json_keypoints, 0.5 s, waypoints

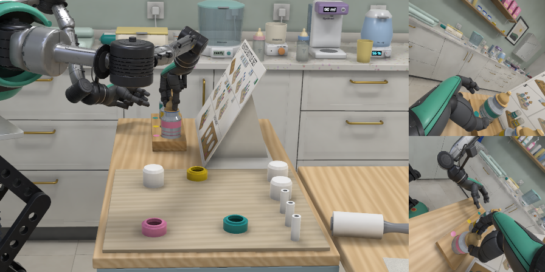R 475 -190 126, 2 0 -100, 17 99 1, 26, tips 15 24 125, 24 66 126, 6 66 125, -10 42 56, -22 42 51. L 504 -5 89, 80 -48 -36, -51 -86 -1, 66, tips 15 -6 124, 24 -87 126, 6 -87 125, -10 -40 66, -22 -39 60. Base. Camera -542 -1703 642, 57 76 -32, 80 -59 2
{"right": {"points": [472.8, -190.8, 245.9, 471.6, -213.3, 125.8, 479.4, -167.5, 126.1], "thumb": [15.5, 24.3, 124.6], "index": [23.9, 65.8, 125.8], "middle": [6.2, 65.7, 125.5], "ring": [-10.0, 41.9, 56.0], "little": [-22.0, 42.1, 50.5]}, "left": {"points": [407.4, 52.5, 132.6, 481.6, -41.4, 88.8, 525.6, 32.3, 89.5], "thumb": [15.1, -6.3, 124.4], "index": [23.6, -86.9, 125.6], "middle": [5.8, -87.5, 125.1], "ring": [-10.0, -40.2, 66.3], "little": [-21.7, -39.3, 59.7]}, "base": [0.0, 0.0, 0.000]}

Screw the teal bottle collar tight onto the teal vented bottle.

{"right": {"points": [472.5, -191.8, 263.7, 469.8, -223.3, 143.5, 480.7, -159.2, 144.0], "thumb": [15.4, 14.1, 124.5], "index": [23.9, 78.6, 125.8], "middle": [6.2, 78.0, 125.4], "ring": [-10.0, 40.9, 60.0], "little": [-21.5, 39.5, 54.6]}, "left": {"points": [407.4, 52.5, 132.6, 481.5, -41.7, 88.9, 525.8, 32.4, 89.5], "thumb": [15.2, -6.0, 124.4], "index": [23.6, -87.1, 125.6], "middle": [5.8, -87.7, 125.1], "ring": [-10.1, -40.2, 65.8], "little": [-21.4, -39.3, 59.3]}, "base": [-0.1, -0.1, 0.000]}
